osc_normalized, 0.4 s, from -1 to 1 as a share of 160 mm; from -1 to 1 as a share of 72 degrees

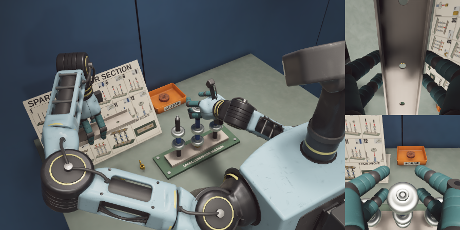R 500 18 234, 90 7 -44, 7 -100 0, 32, tips 19 -24 131, 19 24 131, -19 28 132, -19 -28 132. L 495 364 276, 0 0 -100, 100 9 0, 50, tips 19 33 131, 19 -33 131, -19 -33 131, -19 33 131. Base. Camera -211 439 941, 67 -31 -68, -45 -89 -4

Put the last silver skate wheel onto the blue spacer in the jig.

[-0.001, -0.001, -0.160, 0.000, 0.000, 0.000, 0.42, 0.000, 0.000, 0.000, 0.000, 0.000, 0.000, 0.000, 0.000, 0.000, 0.000, 0.000, 0.000, 0.000, 0.000, 0.000, 0.000, 0.000, 0.000, 0.37, 0.000, 0.000, 0.000, 0.000, 0.000, 0.000, 0.000, 0.000, 0.000, 0.000, 0.000, 0.000, 0.000, 0.000, 0.000]
